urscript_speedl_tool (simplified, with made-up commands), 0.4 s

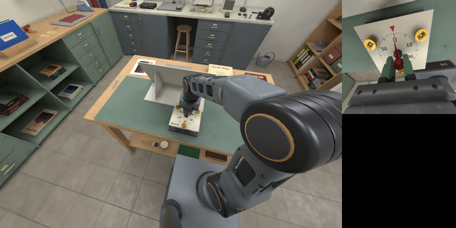R 91 498 360, 0 100 1, 97 0 -25, 21. Camera 630, 0 83 56, 100 0 0

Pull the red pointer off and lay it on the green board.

speedl(in_tool([0.006, 0.138, -0.014, 0.00, 0.00, 0.00]), a=5)
rq_move(219)
